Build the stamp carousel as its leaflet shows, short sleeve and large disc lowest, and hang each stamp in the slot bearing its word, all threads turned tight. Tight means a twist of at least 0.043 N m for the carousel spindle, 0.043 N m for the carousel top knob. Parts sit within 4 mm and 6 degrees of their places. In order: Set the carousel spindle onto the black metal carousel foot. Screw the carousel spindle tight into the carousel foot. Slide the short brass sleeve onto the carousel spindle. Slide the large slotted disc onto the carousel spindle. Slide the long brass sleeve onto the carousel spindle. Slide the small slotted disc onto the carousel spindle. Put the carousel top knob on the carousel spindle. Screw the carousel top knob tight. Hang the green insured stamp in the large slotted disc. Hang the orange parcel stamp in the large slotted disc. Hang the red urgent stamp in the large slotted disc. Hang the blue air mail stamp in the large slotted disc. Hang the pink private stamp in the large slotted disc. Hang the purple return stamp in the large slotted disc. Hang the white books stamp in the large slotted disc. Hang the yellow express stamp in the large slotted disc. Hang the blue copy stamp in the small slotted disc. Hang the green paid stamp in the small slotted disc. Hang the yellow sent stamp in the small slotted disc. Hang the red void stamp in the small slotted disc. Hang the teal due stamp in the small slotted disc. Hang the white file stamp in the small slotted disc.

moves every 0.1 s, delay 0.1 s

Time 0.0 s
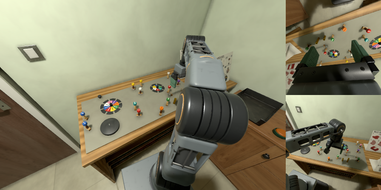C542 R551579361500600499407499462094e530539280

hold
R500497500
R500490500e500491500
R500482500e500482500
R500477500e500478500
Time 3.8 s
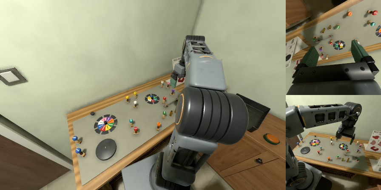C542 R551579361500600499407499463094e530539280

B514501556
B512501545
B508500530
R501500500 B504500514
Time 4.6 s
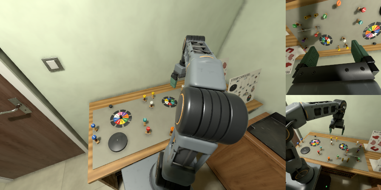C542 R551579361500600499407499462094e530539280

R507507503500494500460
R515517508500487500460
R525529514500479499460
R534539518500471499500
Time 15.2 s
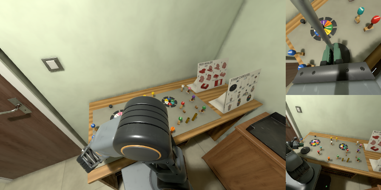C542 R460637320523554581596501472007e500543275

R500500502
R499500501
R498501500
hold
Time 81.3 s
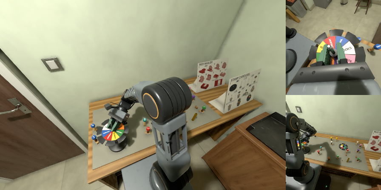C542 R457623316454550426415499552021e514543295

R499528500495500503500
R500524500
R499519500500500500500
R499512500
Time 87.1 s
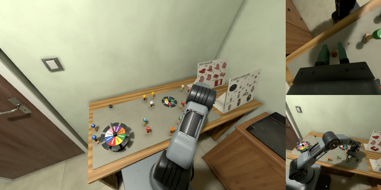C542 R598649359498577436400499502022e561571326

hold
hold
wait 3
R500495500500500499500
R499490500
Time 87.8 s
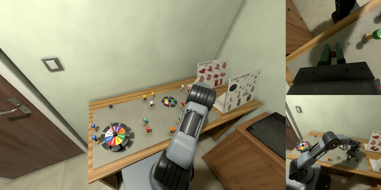C542 R598649359498577436400499502016e561571326

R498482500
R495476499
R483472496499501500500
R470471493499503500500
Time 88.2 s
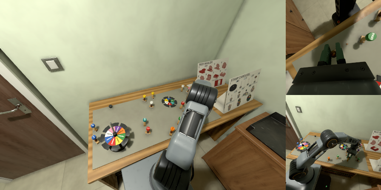C542 R596641358499577436400500502016e559567324

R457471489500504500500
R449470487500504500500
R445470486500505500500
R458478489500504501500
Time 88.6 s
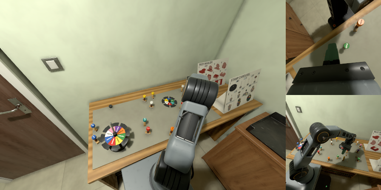C542 R576628354496577436400501508000e549555316

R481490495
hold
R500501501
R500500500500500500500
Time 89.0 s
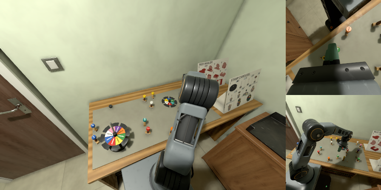C542 R568623351494577436401500510000e543550311

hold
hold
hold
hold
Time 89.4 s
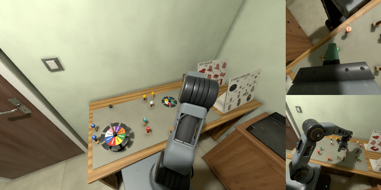C542 R568623351494577436401500510000e543550311

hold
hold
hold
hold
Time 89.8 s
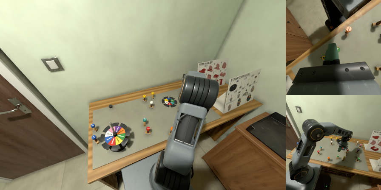C542 R568623351494577436401500510000e543551311

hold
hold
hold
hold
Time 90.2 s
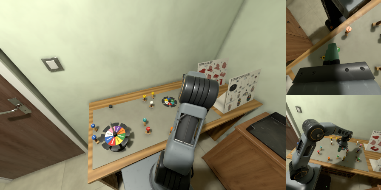C542 R568623351494577436401500510000e543551311

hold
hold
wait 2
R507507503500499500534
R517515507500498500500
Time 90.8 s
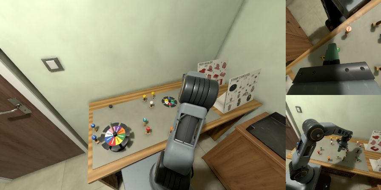C542 R568623351494577436401500510000e543551311

R528526513500496500500
R535532516500495500500
R530528514500496500500
R521520510500497500500
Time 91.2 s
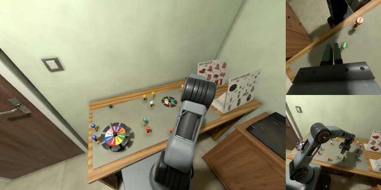C542 R579634357497576436400500505012e550558319

R510510505
hold
R501500500
hold
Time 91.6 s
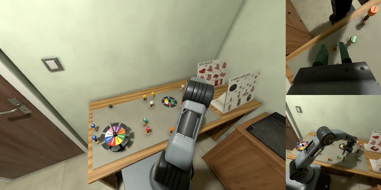C542 R585639359498576435400500502034e553563323

R500501500
R500506497
R500512495
R501517494
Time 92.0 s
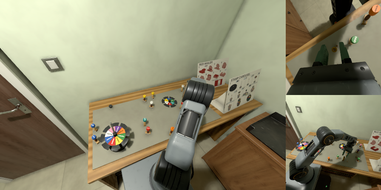C542 R585641359498577436400500502034e553563323

R501519495
R500516497
R499511499
R499505500
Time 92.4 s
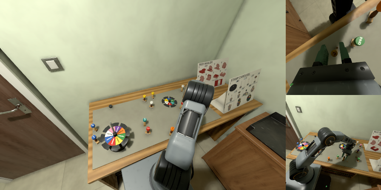C542 R585648357498576435400500503034e554565324

hold
R500500500501500500500
R500500500501500500466
hold
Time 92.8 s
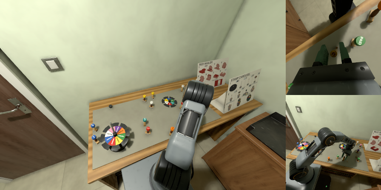C542 R585649357498577436400500503034e554565324

hold
hold
hold
hold
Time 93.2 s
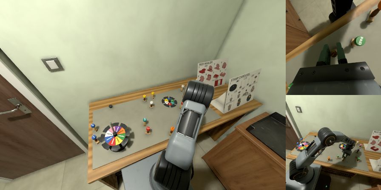C542 R585649357498577436400500503017e554565324

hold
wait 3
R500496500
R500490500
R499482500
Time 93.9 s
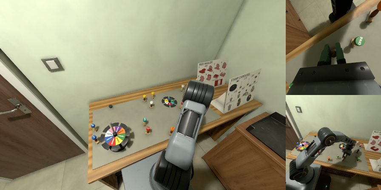C542 R585648357498577436400500503017e554565324

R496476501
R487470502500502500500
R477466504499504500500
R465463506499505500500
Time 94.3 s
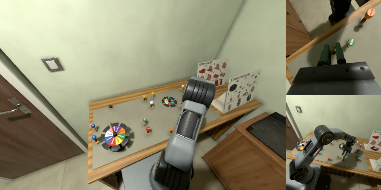C542 R581636357497577436400500504015e551560321

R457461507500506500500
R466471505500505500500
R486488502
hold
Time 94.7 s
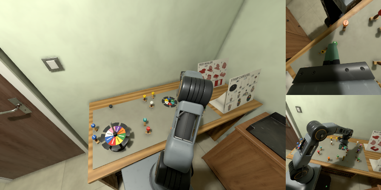C542 R567623360493577436401501511000e544554317

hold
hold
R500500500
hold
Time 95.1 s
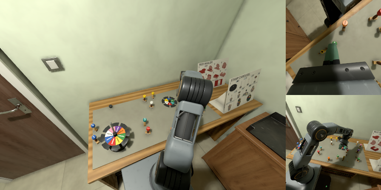C542 R567623360493577436401500512000e544554316

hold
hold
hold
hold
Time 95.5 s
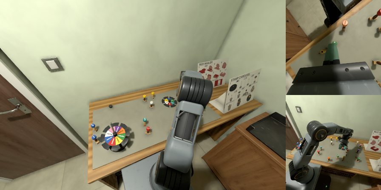C542 R567623360493577436401500512000e544554316

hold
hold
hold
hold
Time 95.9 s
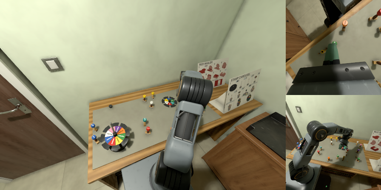C542 R567623360493577436401500512000e544554316

R508508500500499500534
R517519500500497500500
R529532501500495500500
R537539501500495500500
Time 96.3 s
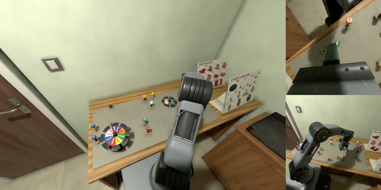C542 R572628360495577436400500508000e546556318

R532534500500496500500
R522523500500496500500
R511511500
R503504500
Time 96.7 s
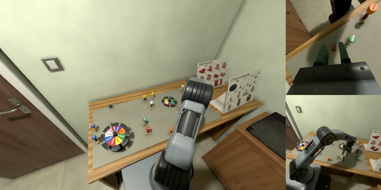C542 R584641360498576435400500502034e552563324

hold
hold
R500505498
R499512495
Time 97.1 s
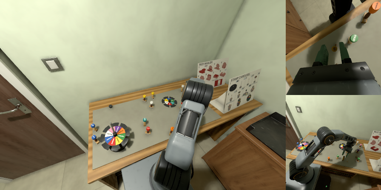C542 R584642360499577436400500502034e553564324

R499517494
R500519495
R500516497
R500510499
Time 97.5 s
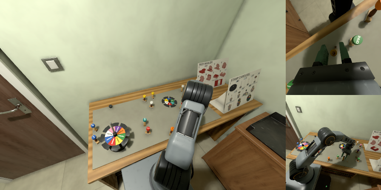C542 R584650357499576436400500502034e554565325

R500505500
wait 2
R500499500500500500466
hold
R500500500
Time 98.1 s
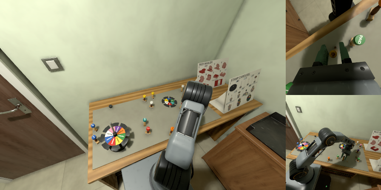C542 R584651357499577436400500502034e554566326

hold
hold
hold
hold
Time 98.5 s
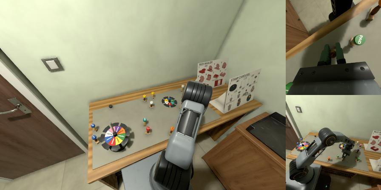C542 R584651357499577436400500502016e554566326

hold
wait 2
R500495500
R500489500
R500483499
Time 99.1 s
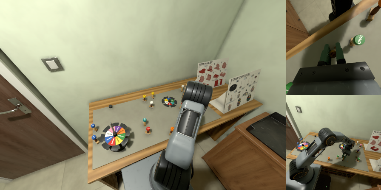C542 R584651357499576436400500502016e554566325

R500480500
R500482500
R500487500
R500493500
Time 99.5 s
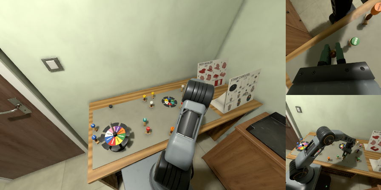C542 R584643357499577436400500502016e553563323

hold
hold
R492494502500501500500
R483486504500503500500
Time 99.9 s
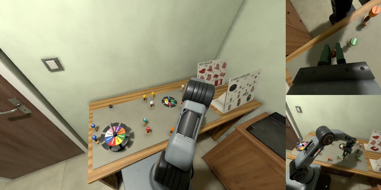C542 R584641357499577436400500502016e552562322

R470475506500504500500
R460466508500505500500
R454461509501506500500
R452461509501507500500
